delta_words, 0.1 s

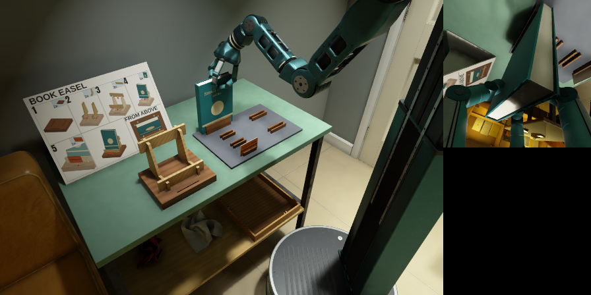R -36 524 994, -39 87 -30, 60 0 -80, 25, tips 0 -28 152, 14 8 148, -15 8 148. Base. Camera 1526, -2 63 77, 100 3 0

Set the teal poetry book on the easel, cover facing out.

R up 23 tipaway 0 close 15t500524490i488491493m513491492 B500500500
